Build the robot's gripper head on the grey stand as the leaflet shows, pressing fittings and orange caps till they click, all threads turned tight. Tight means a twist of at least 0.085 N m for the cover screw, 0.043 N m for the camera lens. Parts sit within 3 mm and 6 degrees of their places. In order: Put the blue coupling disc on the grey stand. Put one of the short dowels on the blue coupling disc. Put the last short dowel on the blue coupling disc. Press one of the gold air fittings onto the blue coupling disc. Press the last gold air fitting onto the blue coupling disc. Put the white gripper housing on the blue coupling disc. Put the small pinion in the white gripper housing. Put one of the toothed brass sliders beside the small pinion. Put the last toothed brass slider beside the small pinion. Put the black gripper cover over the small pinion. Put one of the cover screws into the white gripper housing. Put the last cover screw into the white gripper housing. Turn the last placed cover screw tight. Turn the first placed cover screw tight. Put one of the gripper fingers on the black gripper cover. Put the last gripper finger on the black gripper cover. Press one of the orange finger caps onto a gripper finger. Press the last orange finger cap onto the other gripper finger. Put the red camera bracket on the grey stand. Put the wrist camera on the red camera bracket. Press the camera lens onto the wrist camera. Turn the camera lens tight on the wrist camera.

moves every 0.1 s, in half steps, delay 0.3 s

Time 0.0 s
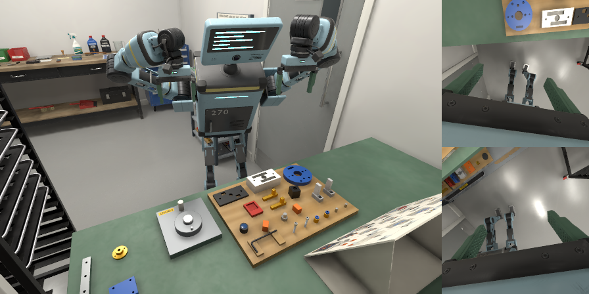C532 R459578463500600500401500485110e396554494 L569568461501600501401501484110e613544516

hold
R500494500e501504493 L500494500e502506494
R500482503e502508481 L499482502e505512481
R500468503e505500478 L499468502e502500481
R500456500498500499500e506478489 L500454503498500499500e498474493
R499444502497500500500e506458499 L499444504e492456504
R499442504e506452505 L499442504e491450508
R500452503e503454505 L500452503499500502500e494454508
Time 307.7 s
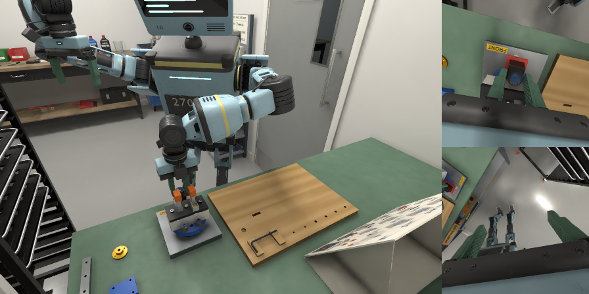C532 R395549425500600500402500519110e348530475 L470624386501600499590499545031e541553411

hold
L500500500500502500496
hold
hold
L500500500500546500500e500496500
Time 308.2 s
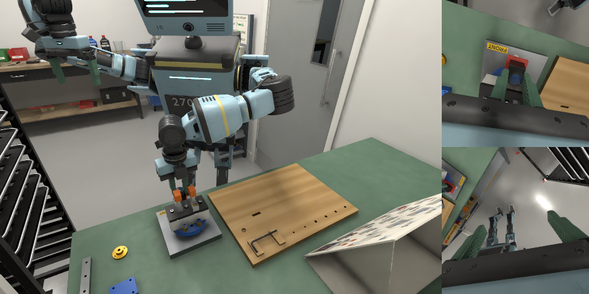C532 R395549425500600500402500519110e348530475 L470624386501600500588499548025e541553411

L500500500500592500500
L500500500500608500500
L500500500500608500500
L500500500500610500500
L500500500500610500500
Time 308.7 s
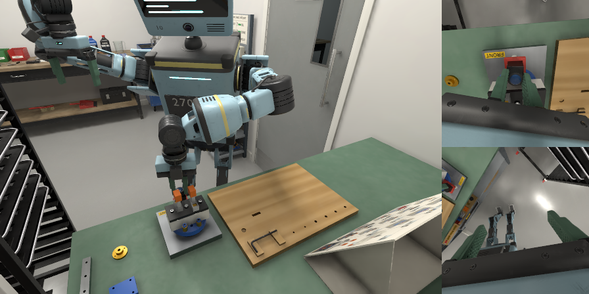C532 R394549425500600500402500519110e348530475 L470624386501600500600499505025e541553411

L500500500500610500500
L500500500500610500500e500500500
L500500500500608500500
L500500500498610499500
L500500500500610497500
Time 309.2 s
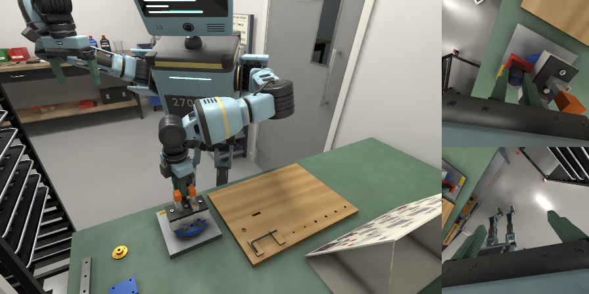C532 R394549425500600500402500519110e348530475 L470624386501600500563499422025e541556411

L500500500501610498500
L500500500500610500500
L501500498500610500500
L501500498500610500500e500500500
L501500498500610500500
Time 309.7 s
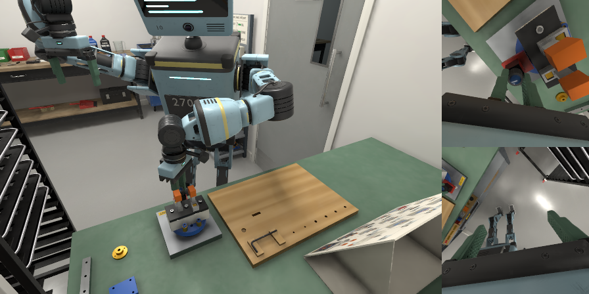C532 R394549425500600500402500519110e348530475 L470624386501600500456500410025e541557411

L500500500500610500500
L500500500500608497500
L500500500500608497500
L500500500500610500500
L500500500500610500500e500498500
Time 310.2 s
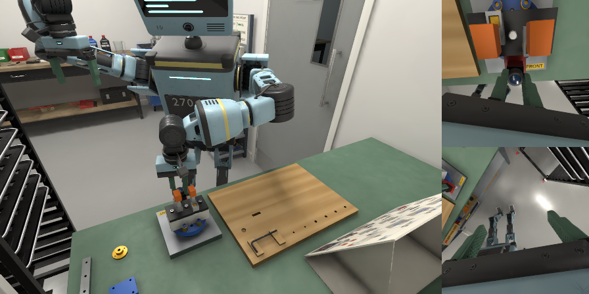C532 R394549425500600500402500519110e348530475 L470624386501600500400501494025e542559411

L500500500500602500510
L500500500500564500506
L500500500500522500500
L500500500
L500500500500492500500
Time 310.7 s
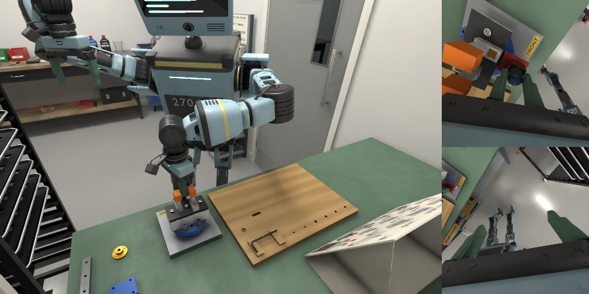C532 R395549425500600500402500519110e348530475 L470624386501600500438501579034e542559410

L500500500500454500500
L500500500500412500500
L500500500500394500500
L500500500500390500500
L500500500500390500500e497492500
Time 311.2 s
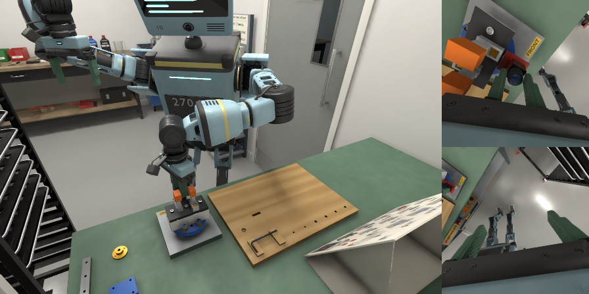C532 R394549425500600500402500519110e348530475 L470624386501600500424501565031e542560410

L500500500500392500500
L500500500500392500500
L500500500499390502500
L500500500499390502500
L500500500500390500500e499490502
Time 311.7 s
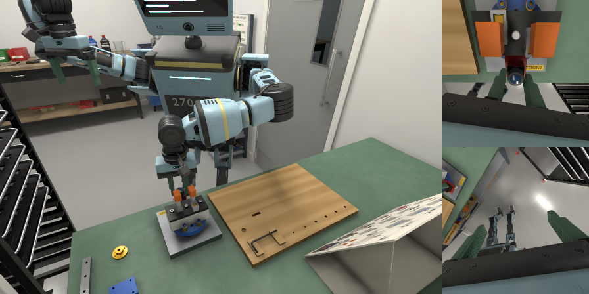C532 R394549425500600500402500519110e348530475 L470624386502600500405502467031e542558411

L500500500500392500500
L500500500499392502500
L500502500499390502500
L501500498500390500500
L500498500500390500500e497488500
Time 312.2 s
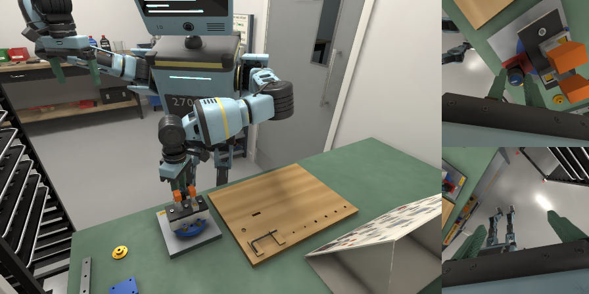C532 R394549425500600500402500519110e348530475 L470624386502600500480500402031e541557411

L500500500500390500500
L500500500499390502500
L500498500499390502500
L500500500500390500500
L500502500500390500500e494490501
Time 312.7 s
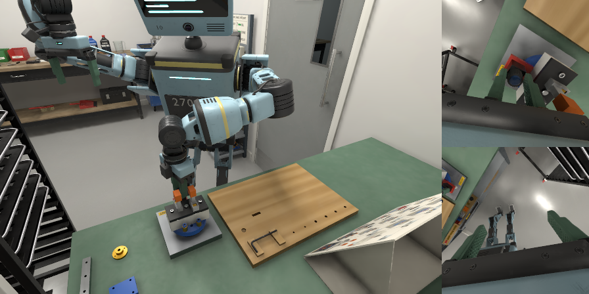C532 R394549425500600500402500519110e348530475 L471624386502600500575499434031e541555411

L500500500500390500500
L499498502500400500500
L500500500500438500500
L500500500500476500500
hold
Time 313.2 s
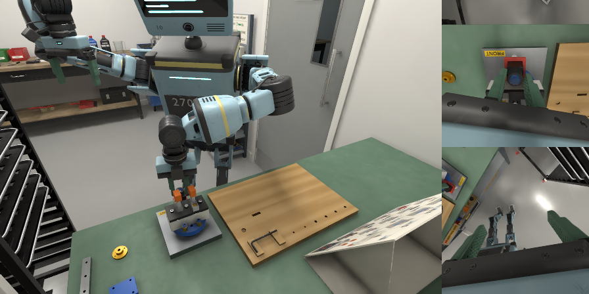C532 R394549425500600500402500519110e348530475 L470624386501600500595499531031e541553411

L500500500500502500492
hold
L500500500500500500500
hold
L500500500500500500496
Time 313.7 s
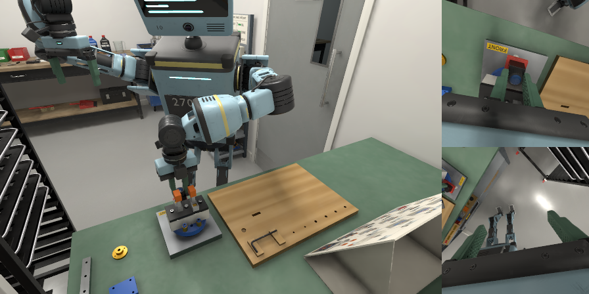C532 R395549425500600500402500519110e348530475 L470624386501600500588499548025e540553411

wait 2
L500500500500542500500
L500500500500584500500
L500500500500598500500
L500500500500598500500e500502500
L500500500500598500500
L500500500500598500500
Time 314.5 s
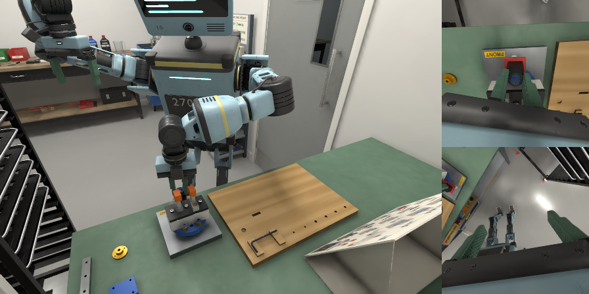C532 R394549425500600500402500519110e348530475 L470624386502600500598499519025e541554411

L500502500500600500500
L500500500500598500500
L500500500501598498500
L500500500501600498500
L500500500500598500500e500500500
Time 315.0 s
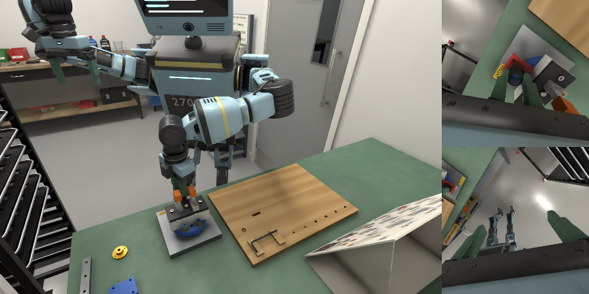C532 R395549425500600500402500519110e348530475 L470624386501600499566499425025e541556411

L500500500500598500500
L500500500500600500500
L500500500501600498500
L500500500501598498500
L498500499500592500500
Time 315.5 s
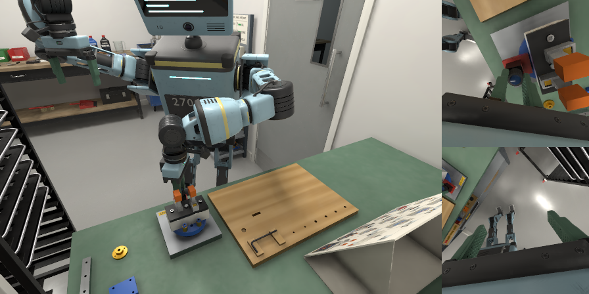C532 R395549425500600500402500519110e348530475 L470624386501600499479500402025e541557411

L500500497500558500500
L501500498500522500500
hold
hold
L497500497499494502500
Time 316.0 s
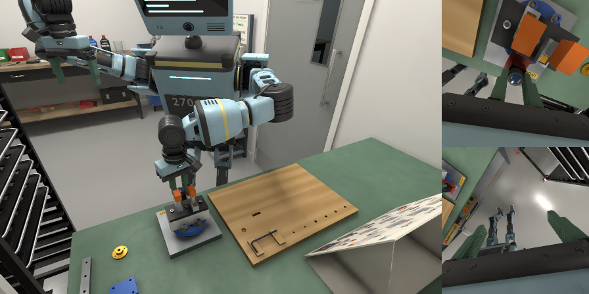C532 R395549425500600500402500519110e348530475 L471624386502600500420501440025e541559411

L494500498499486502500
hold
L497500497500496500510
L497500497500500500507
hold
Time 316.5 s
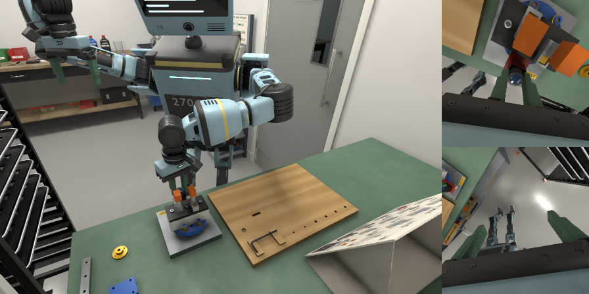C532 R395549425500600500402500519110e348530475 L470624386501600500423501436025e541559411

hold
L502498501
L502480501
L502458501
L510436500e512460504
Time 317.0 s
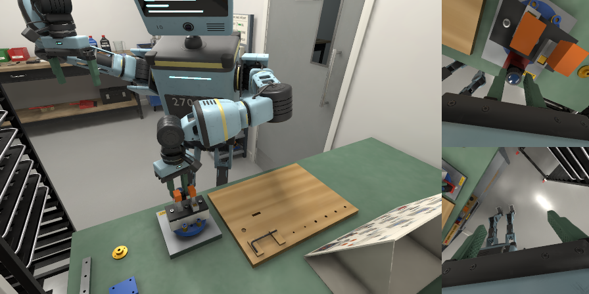C532 R394549425500600500402500519110e348530475 L470624385502600500423501436032e541559411

L522424502
L536426503
L543442507500500500518
L542466505
L530488504
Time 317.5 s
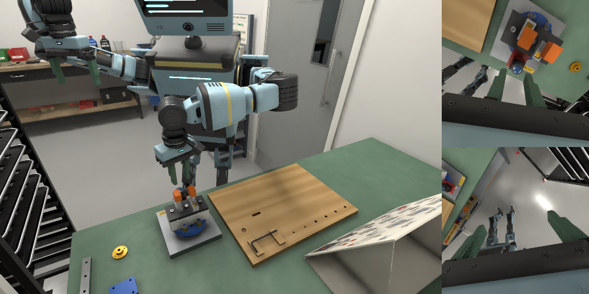C532 R394549425500600500402500519110e348530475 L473609386501600500423501436032e544551411

L514500501
hold
L500500500
hold
hold
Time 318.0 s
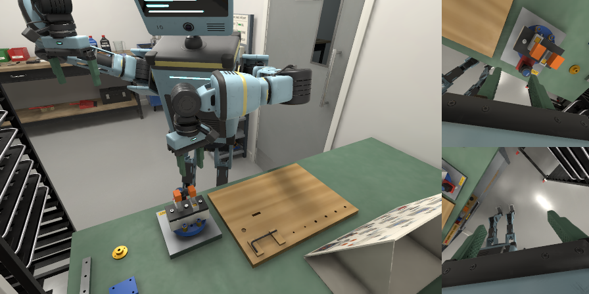C532 R395549425500600500402500519110e348530475 L481603387501600500423501436050e552547413

hold
hold
hold
hold
hold
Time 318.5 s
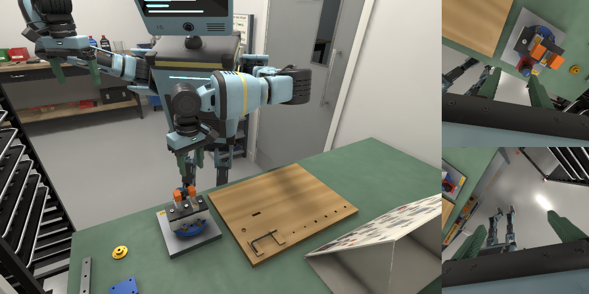C532 R395549425500600500402500519110e348530475 L481603387501600500423501436050e552547413

hold
hold
hold
hold
hold
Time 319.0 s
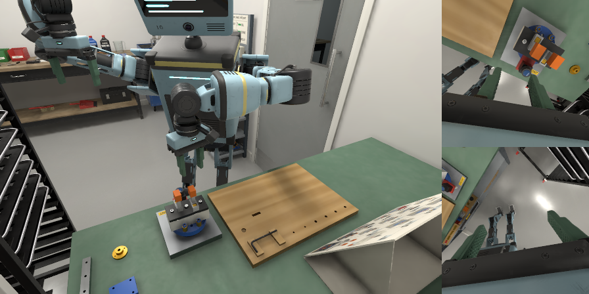C532 R394549425500600500402500519110e348530475 L481603387501600500423501436050e552547413

done
